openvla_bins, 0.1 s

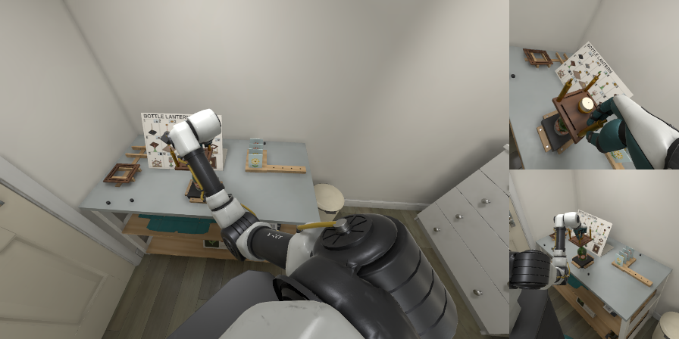R -202 -54 682, -6 67 74, -44 -68 58, 6, tips 14 37 124, 24 59 125, 7 57 125, -10 42 57, -22 41 52. Base. Head -41 46. Camera 1476, 1 -68 -73

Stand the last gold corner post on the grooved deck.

128 128 128 128 128 128 0 128 128 128 128 128 128 128 128 128 128 128 128 128 128 128 128 128 128 128 128
